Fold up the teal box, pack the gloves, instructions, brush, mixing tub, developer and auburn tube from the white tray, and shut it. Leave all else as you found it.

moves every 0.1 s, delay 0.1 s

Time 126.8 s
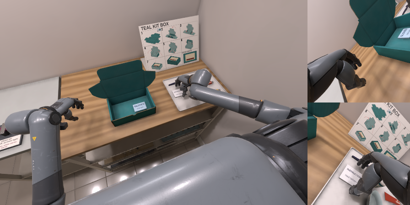C557 R545652373500600500472500596072t517502624i528591625m506591625r487540566e609584283 L409635323501599514491514401040t517481623i526425625m506425624r485425621e430621214

R499505499501499500500
R499505500
R499505499
R498504499501500501500
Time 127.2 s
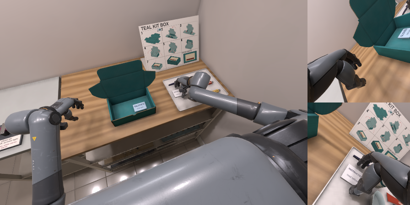C557 R544655373500600501471499596072t517502624i528591625m506591625r487540566e609586283 L409635323501599514491514401040t517481623i526425625m506425624r485425621e430621214

R499504499
R500504500500500500500
R500504500
R500504500
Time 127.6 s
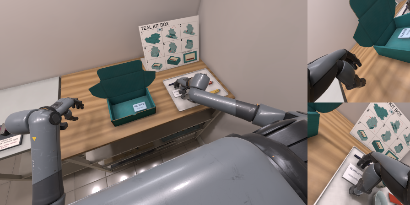C557 R544657373499600502471498596072t516502624i528591625m506591625r487540566e608587282 L409635323501599514491514401040t517481623i526425625m506425624r485425621e430621214

R500500500
hold
hold
hold
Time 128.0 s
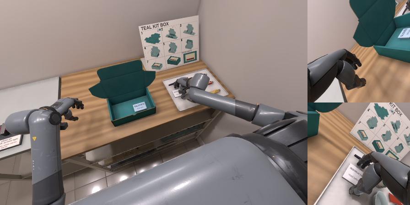C557 R544657373500600502471498596073t517502624i528591625m506591625r487540566e608587282 L409635323501599514491514401040t517481623i526425625m506425624r485425621e431621214

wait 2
R500501500
Rt500503500i500497500m500497500
R500502499t500505500i499495500m500495500
Ri499495500m500495500
Rt500506500i499495500m500495500
